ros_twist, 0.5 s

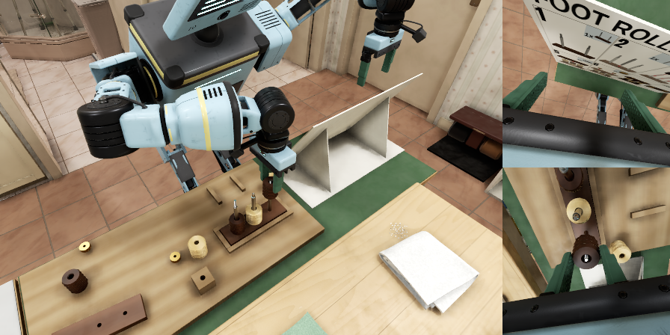R 531 -106 147, 0 0 -100, -100 8 0, 39. L 483 343 252, 0 0 -100, 0 -100 0, 110. Base. Camera 900 -457 702, -56 44 -71, 64 77 -2

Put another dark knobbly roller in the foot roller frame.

right_twist: {linear: {x: 0.000, y: 0.000, z: -0.120}, angular: {x: 0.00, y: 0.00, z: 0.00}}
right_gripper: {position: 0.001}
left_twist: {linear: {x: 0.000, y: 0.000, z: 0.000}, angular: {x: 0.00, y: 0.00, z: 0.00}}
left_gripper: {position: 0.110}
cmd_vel: {linear: {x: 0.000, y: 0.000}, angular: {z: 0.000}}
